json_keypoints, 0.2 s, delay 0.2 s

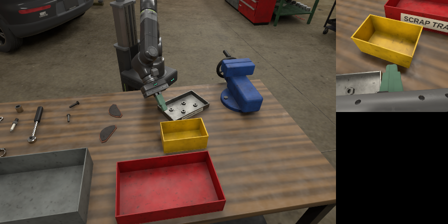R 448 -397 102, 70 -23 -67, -32 -95 0, 0. Camera 911 -994 738, -45 61 -66, 81 59 0
{"arm": {"points": [363.5, -369.0, 182.0, 451.2, -387.7, 101.6, 444.8, -406.6, 101.5]}}

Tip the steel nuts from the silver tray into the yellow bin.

{"arm": {"points": [344.2, -348.1, 170.5, 438.3, -347.7, 90.2, 419.2, -404.5, 89.9]}}
